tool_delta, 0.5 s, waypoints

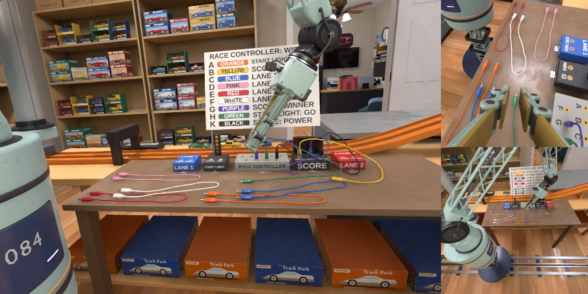R 84 179 728, -57 82 -8, -2 9 100, 20. Base. Camera 303, -2 25 97, 100 7 0

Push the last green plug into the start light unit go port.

R456501554492555493499 B500500500
